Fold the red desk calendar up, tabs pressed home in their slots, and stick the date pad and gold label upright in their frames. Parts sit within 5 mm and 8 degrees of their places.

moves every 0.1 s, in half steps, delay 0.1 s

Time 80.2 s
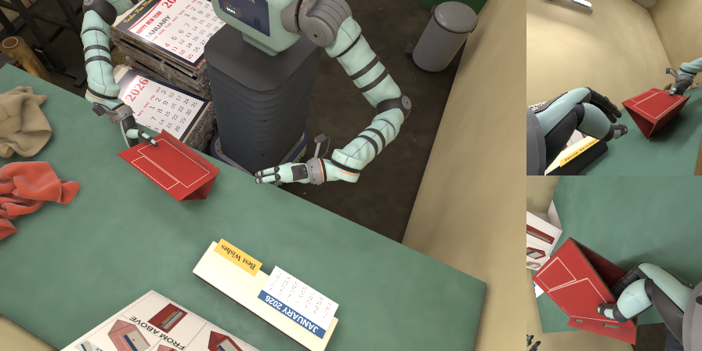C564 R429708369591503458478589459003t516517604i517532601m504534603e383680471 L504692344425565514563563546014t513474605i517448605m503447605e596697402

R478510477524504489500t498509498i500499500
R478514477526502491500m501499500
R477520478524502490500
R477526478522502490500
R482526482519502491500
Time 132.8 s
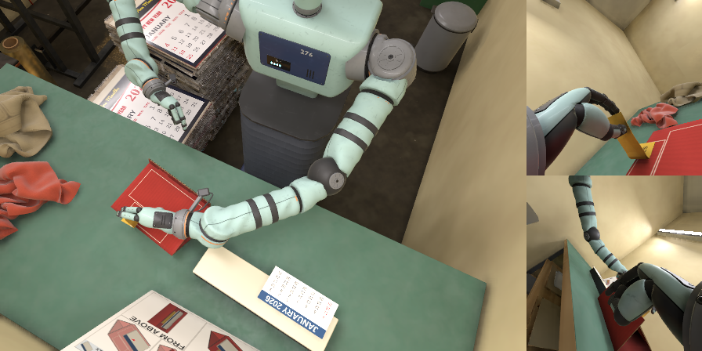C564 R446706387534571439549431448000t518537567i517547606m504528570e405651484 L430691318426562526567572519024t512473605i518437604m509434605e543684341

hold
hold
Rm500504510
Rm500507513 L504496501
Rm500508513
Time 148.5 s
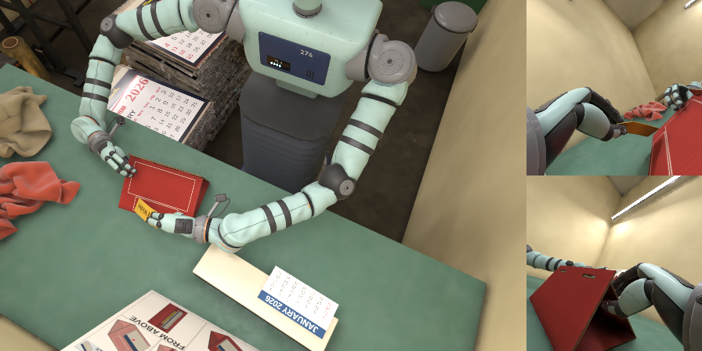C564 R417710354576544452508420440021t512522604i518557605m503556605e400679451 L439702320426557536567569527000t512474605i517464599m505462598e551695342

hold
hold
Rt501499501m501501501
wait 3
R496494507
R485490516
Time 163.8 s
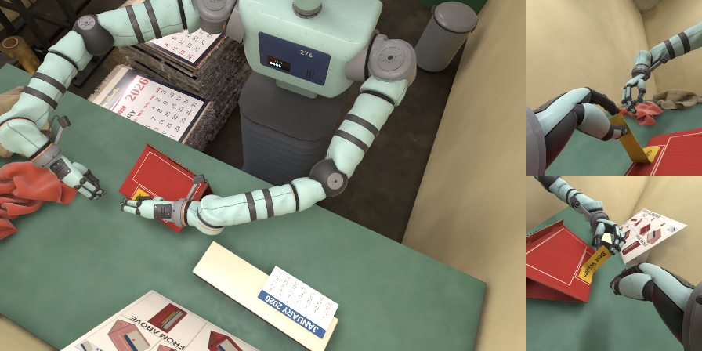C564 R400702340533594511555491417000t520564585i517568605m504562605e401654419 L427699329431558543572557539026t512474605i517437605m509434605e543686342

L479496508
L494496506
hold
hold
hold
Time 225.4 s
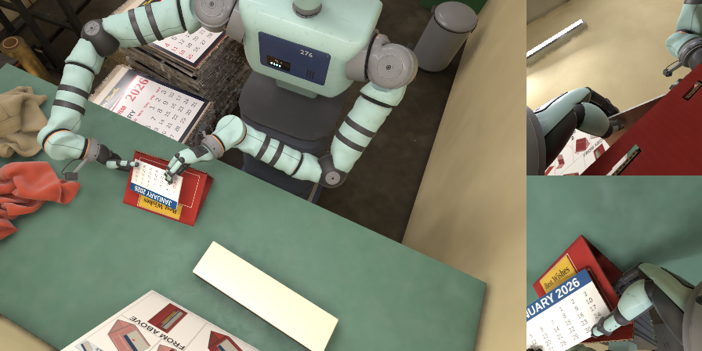C564 R420713357598509482497595531040t508493604i518542603m504550605e399664428 L447696343439554441536584540000t512465603i518455604m504453604e552711358

hold
Lt507483492i499512494
L504496501500504500500
L506496500498510499500
L504496501496510499500
L502498501
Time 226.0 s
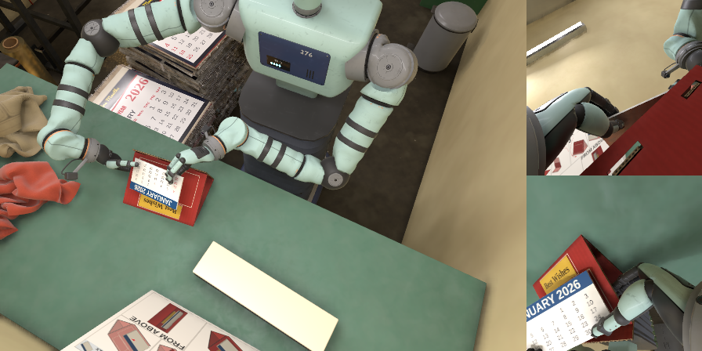C564 R420713357598509482497595531040t508493604i518542603m504550605e399664428 L447697343437553444538584538000t513465603i517455604m504454604e553711357

L501498502499502498500
L501498502499502498500e499490489
hold
hold
hold
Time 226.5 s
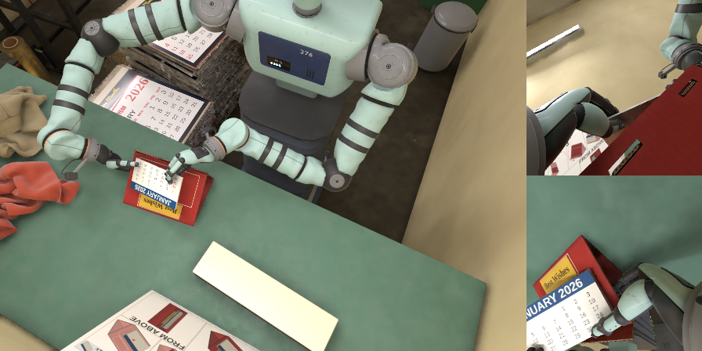C564 R420713357598509482497595531040t508493604i518542603m504550605e399664428 L447697343437554444540584536000t513465603i517455604m504454604e554709354

Rt502507501i499496498m500493498
Rt503515500m500487492
Ri500497498
Rt502509500m501493494
Rt501503500m501497497
hold
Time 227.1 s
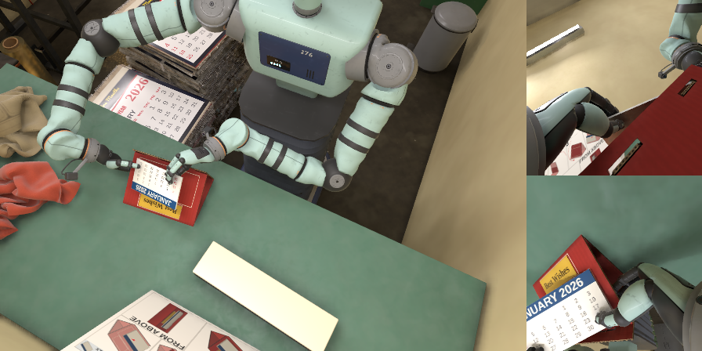C564 R420713357598509482497595531017t511508604i517538601m504537597e399664428 L447697343437554444540584536000t513465603i517455604m504454604e554709354

hold
hold
hold
Rt502514500i499496496m500495493
hold
Rt503519499i500496496m500496493
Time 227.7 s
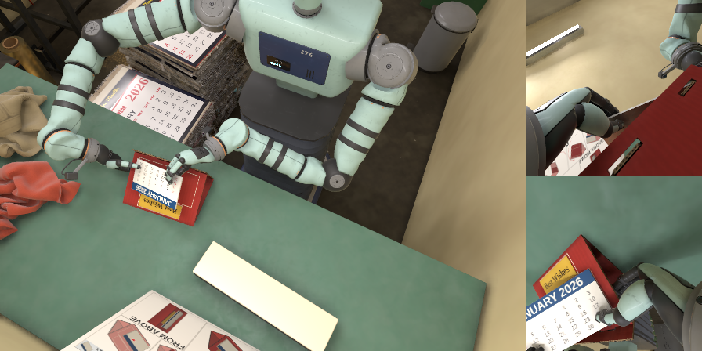C564 R420713357598509482497595531010t513513605i517536599m504534593e399664428 L447697343437554444540584536000t513465603i517455604m504454604e554709354

Rt502521498i500495495m502494492
Rt502523497m502492490
Rt501524496m503490487
R504498501502500501500
hold
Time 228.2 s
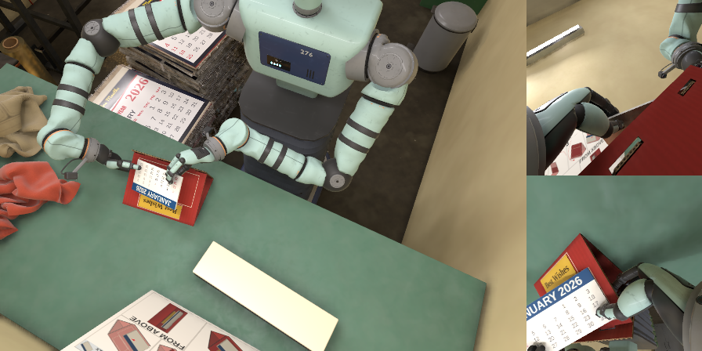C564 R420713357598508482498595531008t514515606i518536597m505534592e399664428 L447697343437554444540584536000t512465603i517455604m504454604e554709354

Rm502490488
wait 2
Lt501500500i499494500m500494499
Lt500499500
Lt500499500i499488503m501491502
Lt500499500i499488503m501489504
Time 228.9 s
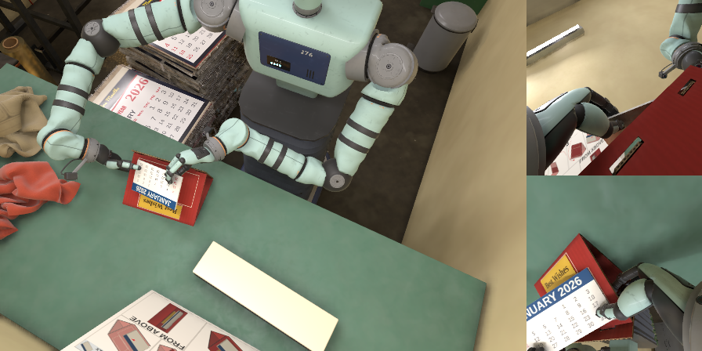C564 R420713357598508482498595531008t514514606i518536597m505534591e399664428 L447697343437554444540584536003t512466604i516452603m504450603e554709354

Li499488502m500489503
Li500487501m500490501
Ri499495497 Li500487500m500491500
Rt500524495 Li500487500m500491500
Li500487499m500491500
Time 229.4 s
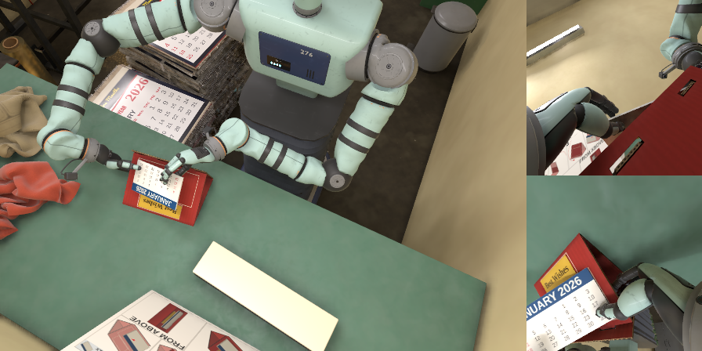C564 R420713357598508482498595531008t514514606i517536597m505534591e399664428 L447697343437554444540584536022t511468604i516432607m504434607e554709354

Li500488498m500491499
Ri500496497 Li500490498m500491499
Lm500491498
Rm502490489 L502496501502500499500i500496499m500491498
L502496501513500498500
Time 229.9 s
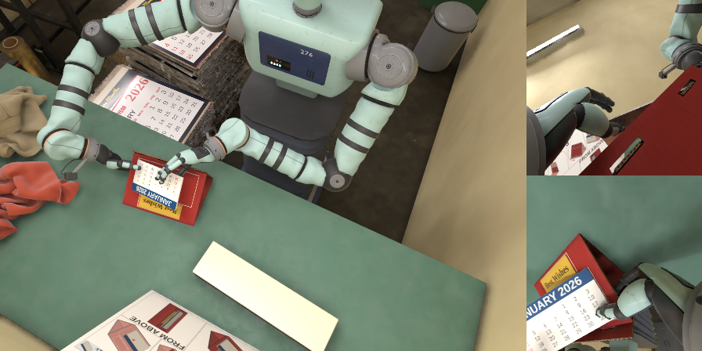C564 R420713357598508482498595531008t514515606i516536597m505534591e399664428 L447697343437554444540584536038t511468604i516415605m504420606e554709354

Rt499525495 L502496501525498495500
L502496501529496494500
L504498501531496495500
Rt499524495 L506500502531496495500
L506500502531494495500e484504518
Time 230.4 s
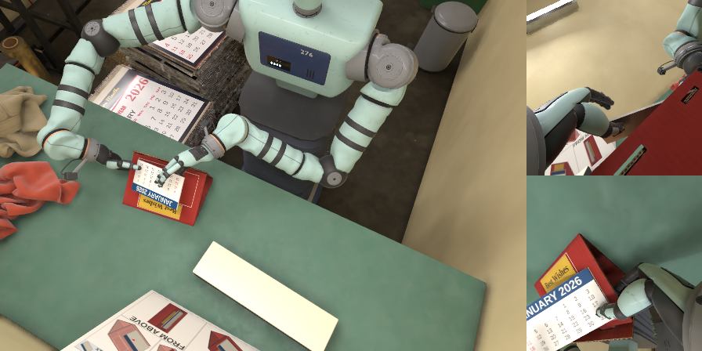C564 R420713357598508482498595531008t514515606i516536597m505534591e399664428 L447697344440567456542573554042t511468604i516413604m504414604e552711358

L506500502529494494500
L506502502529496494500e485498508
Rt499524495 L505502504531496495500e486490498
L505502504531496495500e487488494
L508502502531496495500e488486492
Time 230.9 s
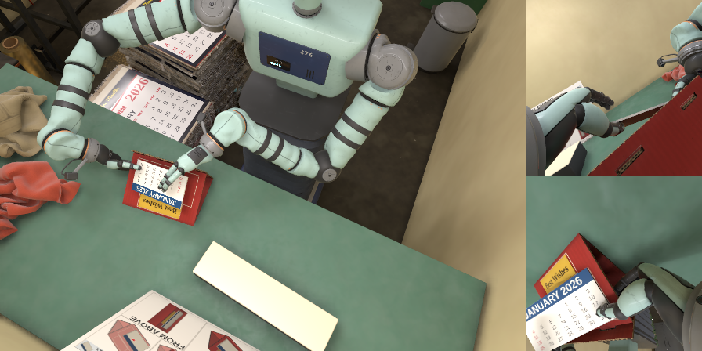C564 R420713357598508482498595532007t514515606i516536597m505534591e399664428 L448700344446580476543551574042t511467604i516413604m504414604e548711362

Rt498524495 L508504502529496494500e488486490
L505504504529496494500e488486490
L505504504531496495500e489484488
L506504502529496494500e491484487
L506502502527496494500e491484487
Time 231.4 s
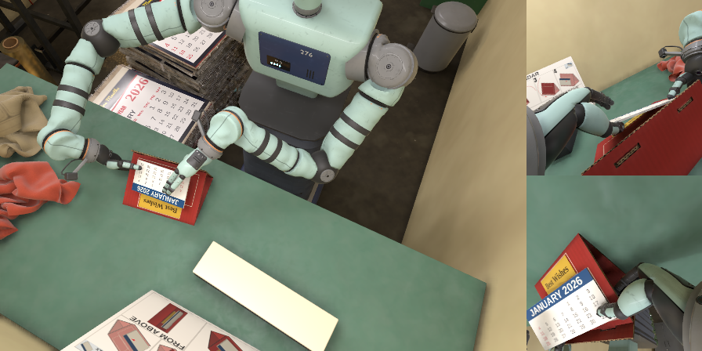C564 R420713357598508482498595532006t513516606i516535596m505534591e399664428 L449702346451587501542523588041t511467604i516413604m504414604e545707359

L504500501518498497500
hold
Rt498523495 L504496501
hold
hold
L509494498e503494489
